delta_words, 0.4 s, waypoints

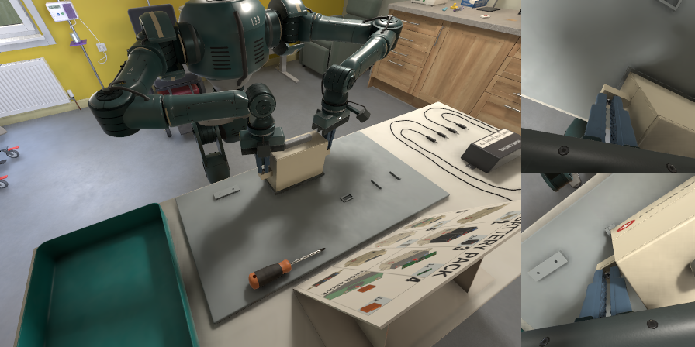R -9 467 498, 1 100 0, 99 0 12, 7. L 191 467 598, 1 100 0, -78 1 -63, 7. Base. Camera 571, -2 70 71, 100 3 0

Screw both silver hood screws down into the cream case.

R right 1 up 1 away 1 tipaway 1 cw 51 close 7 L right 1 near 1 cw 51 tipleft 1 close 7 B500500500
